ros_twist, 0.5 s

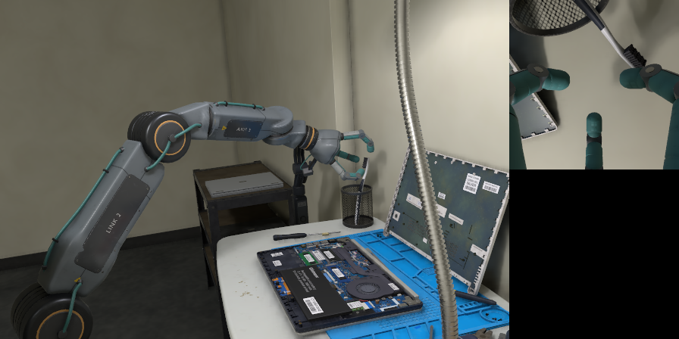R 759 -348 171, 61 -64 -47, 69 14 71, 55, tips 0 -34 137, 31 18 139, -31 18 139. Camera -351 -745 442, 81 54 -23, 53 -84 -9

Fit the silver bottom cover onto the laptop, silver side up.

twist: {linear: {x: -0.133, y: -0.162, z: 0.092}, angular: {x: 0.32, y: -0.30, z: -0.23}}
gripper: {position: 0.064}
thumb: {thumb_x: 0.000, thumb_y: 0.002, thumb_z: -0.001}
index: {index_x: 0.000, index_y: 0.000, index_z: 0.000}
middle: {middle_x: 0.000, middle_y: 0.000, middle_z: 0.000}
